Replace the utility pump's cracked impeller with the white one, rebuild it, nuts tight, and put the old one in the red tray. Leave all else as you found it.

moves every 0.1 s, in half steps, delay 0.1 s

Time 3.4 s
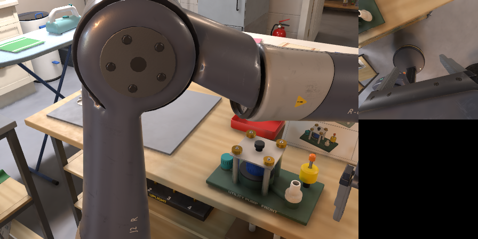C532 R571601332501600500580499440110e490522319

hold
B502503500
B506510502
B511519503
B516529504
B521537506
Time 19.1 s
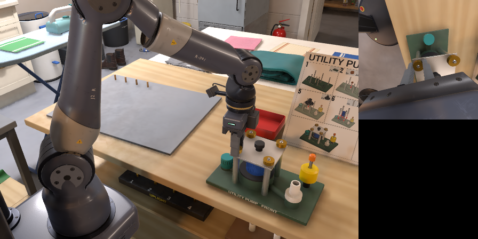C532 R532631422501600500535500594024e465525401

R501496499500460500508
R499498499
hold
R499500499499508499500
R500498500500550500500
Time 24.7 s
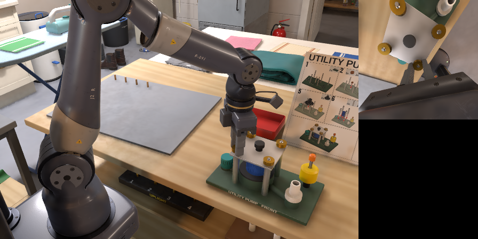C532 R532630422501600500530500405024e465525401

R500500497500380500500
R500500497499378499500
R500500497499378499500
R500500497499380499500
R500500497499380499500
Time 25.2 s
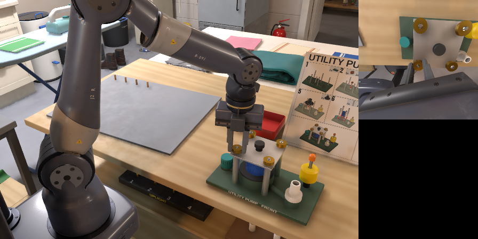C532 R533630422501600500599499486024e465525401

R500500497499378499500
R500500497499382499500
R500500497499382499500
R500500497499382499500
R500500497499402499500
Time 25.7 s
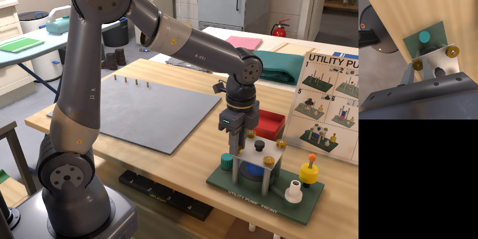C532 R533630422501600500556500583024e465525401

R500500497499426499510
R500500497500456500508
R499500499
hold
R500500500499508499500
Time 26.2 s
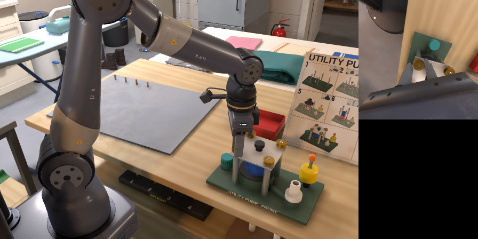C532 R533630422500600500502500600032e465525401

R500500500499550499500
R500500500501594499500
R499498499501616499500
R499498499500620500500
R500500500500618500500
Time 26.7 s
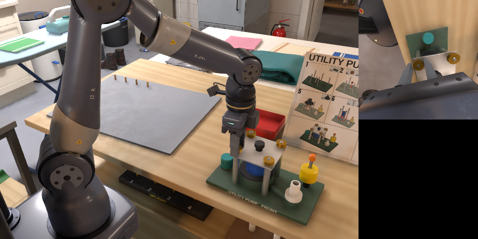C532 R533630422501600500557499582032e465525400

R500500500500620500500
R500500500500618500500
R500500500500618500500
R499500499501620499500
R499498499501620499500
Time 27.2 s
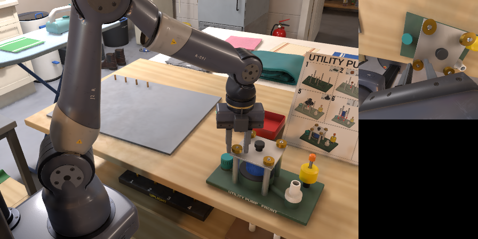C532 R533630422501600499599499485032e465525401

R500498500501618501500
R500500500501618501500
R500500500500620500500
R499498499500620500500
R499498499500620500500
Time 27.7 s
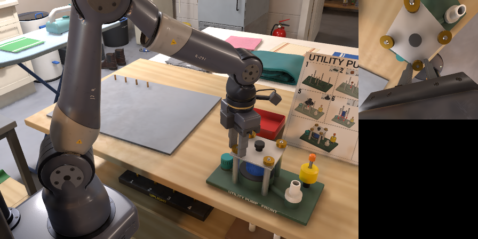C532 R533630422501600500529500404032e465525401

R500500500500620500500
R499500501500620500500
R500500500501620499500
R499500499501618499500
R499500499500620500500
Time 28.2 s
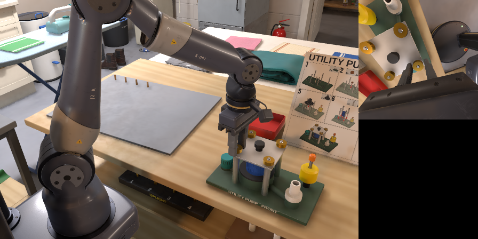C532 R533630422501600500427501432032e465525401

R500498500500618500500
R500498500500618500500
R500500500500618500500
R500500500500614500500
R500500500500598500500
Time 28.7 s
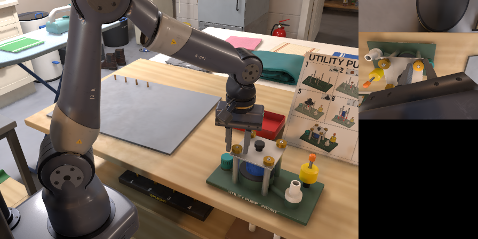C532 R533630422501600500407501537032e465525401

R499498499500574500468
R499500499500542500500
hold
hold
hold
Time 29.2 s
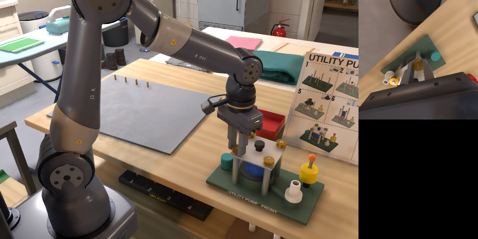C532 R532630422500600500442500581024e465525401

hold
R501500499499450499500
R501500499499400499500
R501500499500380500500
R501500499500382500500
R500500500501378499500
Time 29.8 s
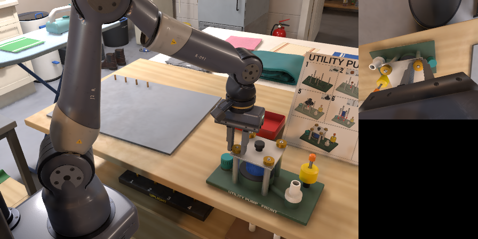C532 R532630422500600500407500536024e465525401

R500500500500380500500
R499500499500382500500
R499500499500378500500
R499500499500378500500
R499500499500382500500
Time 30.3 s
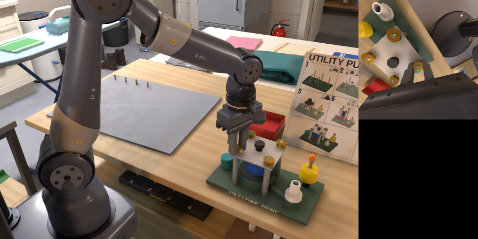C532 R533630422501600500428501431024e465525401

R499500499500382500500
R499500499500380500500
R497500497500382500500
R497500497500380500500
R497500497500380500500
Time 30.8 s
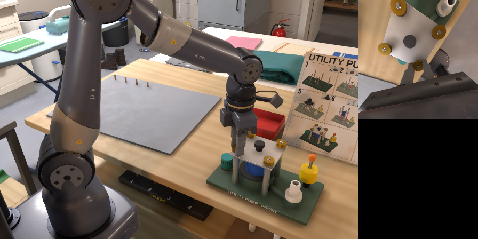C532 R533630422501600500530500405024e465525401

R497500497500382500500
R498500496500382500500
R498500496499382499500
R498500496499380499500
R498500496499382499500
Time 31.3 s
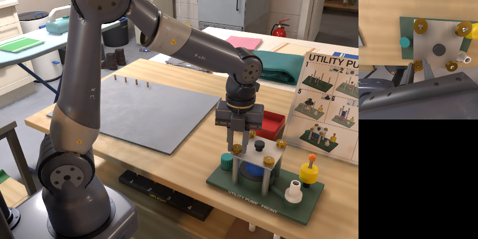C532 R533630422501600500599499486024e465525401

R498500496499382499500
R500500497499382499500
R500500497499382499500
R500500497499382499500
R500500497499402499500
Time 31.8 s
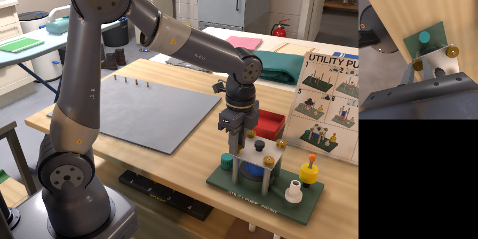C532 R532630422501600500556499583024e465525401

R500500497499424499510
R500500497499458499508
R501498499500484500500
hold
R500500500500510500500
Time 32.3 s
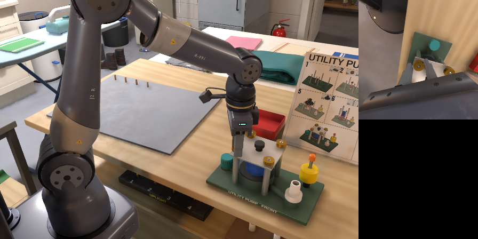C532 R532630422501600500502500600032e465525401

R499500499500552500500
R499500499500594500500
R499500499500616500500
R500500500500620500500
R500498500500618500500
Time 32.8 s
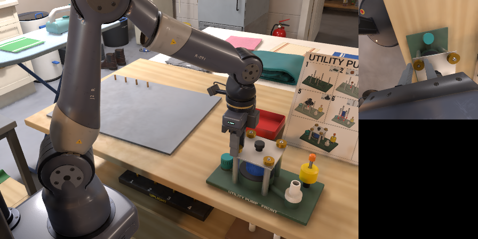C532 R532630422501600500557500582032e465525400

R500498500500618500500
R500500500500618500500
R500500500500618500500
R499500499500618500500
R499498499500622500500
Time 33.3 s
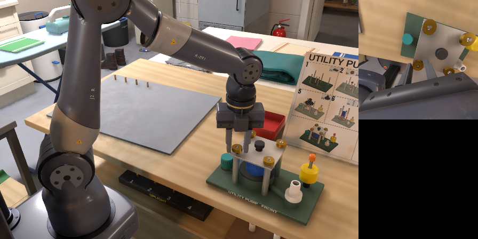C532 R533630422501600500599499485032e465525400

R500498500500618500500
R500500500500620500500
R500500500500618500500
R499500499500618500500
R499498499500618500500
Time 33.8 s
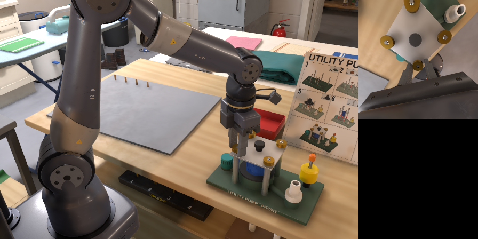C532 R533630422501600500529500404032e465525401

R500498500500620500500
R500500500501620499500
R500500500501620499500
R499500499500618500500
R500500500500618500500
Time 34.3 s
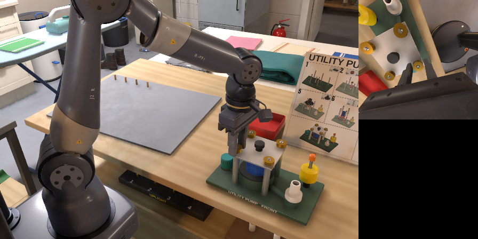C532 R533630422501600500426501433032e465525400

R500500500500618500500
R500498500500618500500
R499498499501618499500
R499500499501618499500
R499500499500598500500
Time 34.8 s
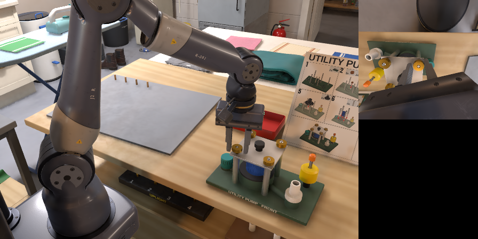C532 R533630422501600500407501537032e465525400

R500500500500574500468
R500498500500542500500
hold
hold
hold
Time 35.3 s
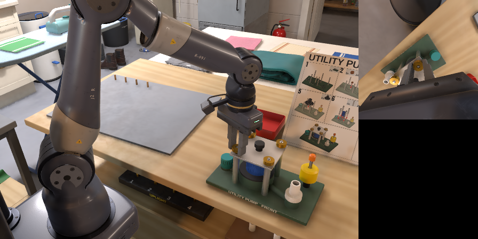C532 R532630422501600500442500581024e465525401

hold
R501498499500452500500
R501498499500404500500
R501498499500386500500
R500498500500384500500
R500498500500384500500
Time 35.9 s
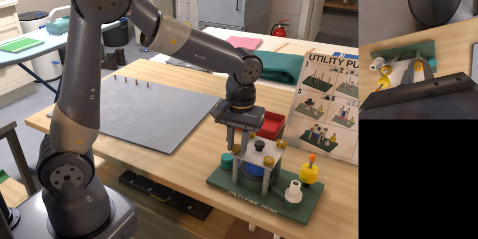C532 R532630422501600500407501538024e465525401

R499498499500384500500
R499498499500386500500
R499498499500384500500
R499498499500386500500
R499498499500386500500
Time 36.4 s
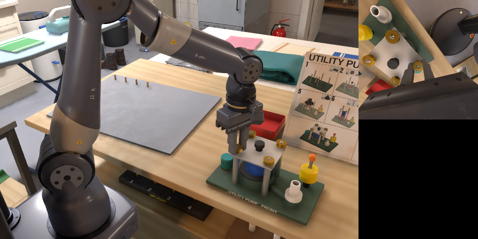C532 R533630422501600500424501436024e465525401

R499498499500384500500
R499498499500386500500
R499498499500386500500
R497498497500386500500
R497498497500384500500
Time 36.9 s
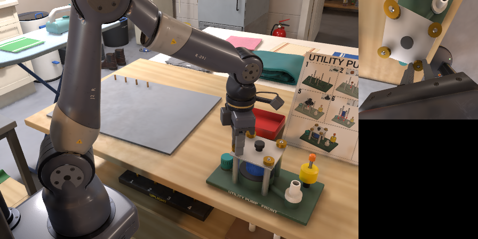C532 R533630422501600500519500402024e465525401

R497498497500384500500
R498498496500384500500
R498498496500388500500
R498498496499384499500
R498498496499386499500
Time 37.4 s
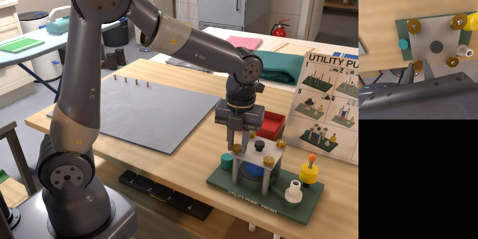C532 R533630422501600500596499471024e465525401

R500498497500386500500
R500498497500386500500
R500498497499384499500
R500498497499394499500
R500494497500434500500
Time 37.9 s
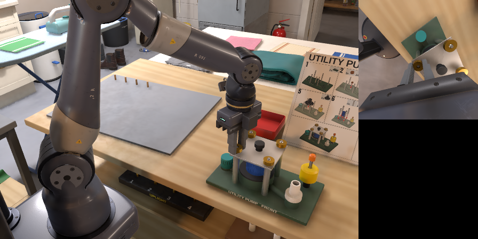C532 R532629422501600500570499571024e464525400

R500492497500476500500
R500492497
hold
hold
hold
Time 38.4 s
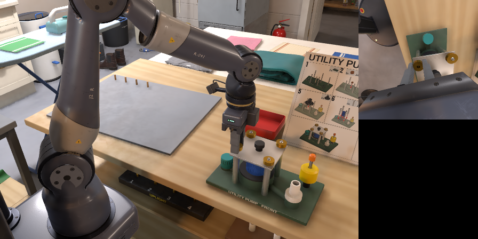C532 R532628422501600500546499589024e464525400

R500488497
R500474500500504500500
R497460503500520500500
R493454510500540500500
R484466532500562500500
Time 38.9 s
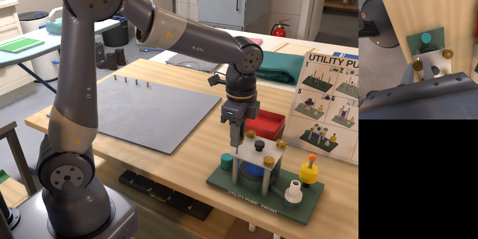C532 R532622422501600500555499583024e461524400

R474488552499580501500
R467510562500596500500
R465528565500608500500
R467544562501610501500
R473554554503608500500
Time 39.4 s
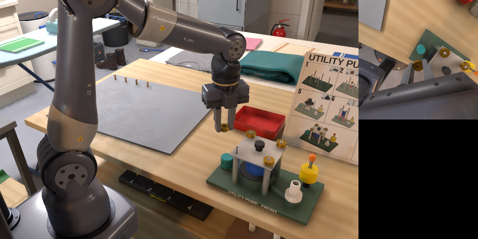C532 R525623437501600499599499515024e458524403

R474566546503612500500
R479568541501610499500
R480570536500608500500
R480572536501610501500
R482574532503610500500
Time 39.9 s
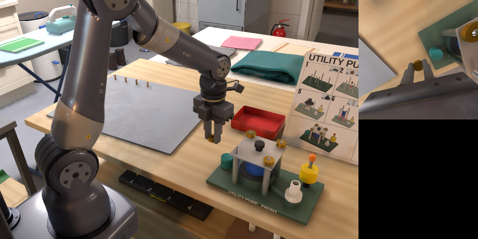C532 R518642449501600499563499423024e465527412

R485572525501604499500
R492560514500576500500
R496544504500548500500
R499532501501524499500
R499522499
